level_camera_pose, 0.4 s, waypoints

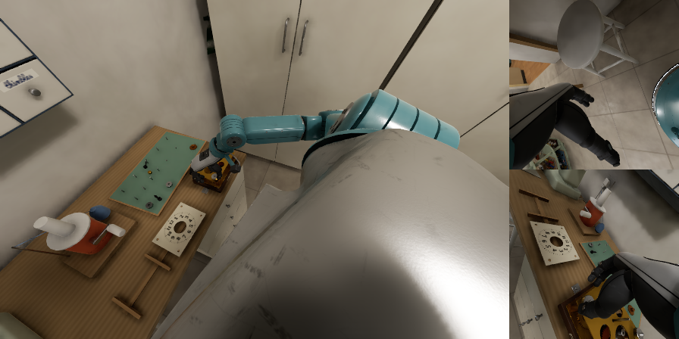R -160 512 308, 0 100 0, -100 0 -8, 43, tips 14 14 125, 24 72 125, 6 73 125. L -204 751 -303, 58 77 -27, 81 -51 28, 96, tips 15 12 123, 21 -106 124, 4 -106 125. Base. Camera 1363, 0 83 56, 100 0 0
R460628327500600500400500492043t500500500i500500500m500500500 L449688174558577473581449528096t500500500i500500500m500500500 B500500500

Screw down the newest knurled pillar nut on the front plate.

R455628328501600499400501492031t502512499
